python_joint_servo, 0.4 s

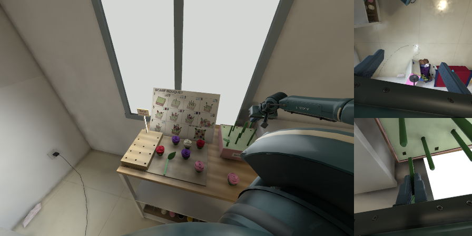R joints 75 107 -98 86 -102 42 -146, 303 -734 157, 35 -37 -86, 73 69 0, 7. L joints 121 87 -89 133 115 -112 79, 268 337 359, 0 -1 -100, -48 88 -1, 110. Torso joints 413. Base. Head -36 37. Camera 100 -50 595, 65 -46 -60, -58 -81 0
right.servo_j([1.313, 1.867, -1.705, 1.497, -1.772, 0.732, -2.540])
right.gripper.move(0.007)
left.servo_j([2.119, 1.526, -1.554, 2.316, 2.001, -1.954, 1.373])
left.gripper.move(0.110)
torso.move(0.413)
base.move(0.000, 0.000, 0.000)
head.move(-0.621, 0.647)

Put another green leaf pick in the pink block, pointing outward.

right.servo_j([1.309, 1.878, -1.717, 1.489, -1.754, 0.714, -2.563])
right.gripper.move(0.000)
